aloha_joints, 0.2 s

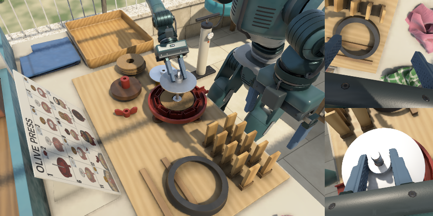R joints 86 47 -101 122 -94 32 -8, 395 -10 184, 13 73 -67, 98 -18 1, 33. L joints -20 127 20 108 122 -77 27, 403 356 305, 0 0 -100, 0 100 0, 110. Torso joints 421. Base. Camera 768 524 694, -35 -61 -71, -86 51 -1
[-0.341, 2.213, 0.349, 1.878, 2.135, -1.344, 0.465, 1.00, 1.506, 0.825, -1.756, 2.126, -1.635, 0.558, -0.138, 0.30, 0.421, 0.000, 0.000, 0.000]

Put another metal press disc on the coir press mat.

[-0.340, 2.213, 0.348, 1.878, 2.134, -1.344, 0.465, 1.00, 1.413, 0.808, -1.791, 2.081, -1.720, 0.494, -0.156, 0.00, 0.421, 0.000, 0.000, 0.000]
